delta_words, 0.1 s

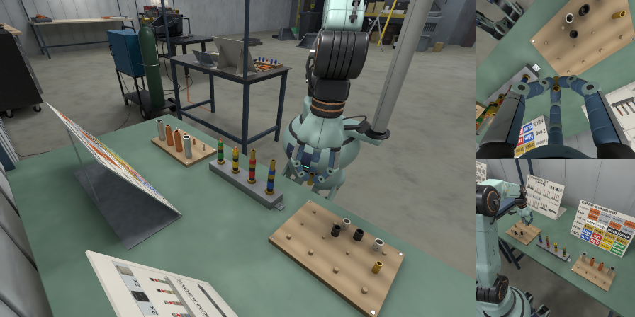R 171 328 424, 0 100 -2, -38 -1 -92, 7, tips 0 -10 146, 11 6 146, -10 5 146. Base. Camera 496, 1 56 83, 100 -2 0

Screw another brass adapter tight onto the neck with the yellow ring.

R left 35 up 12 away 39 ccw 8 close 7t500510495i488494493m513493492 B500500500
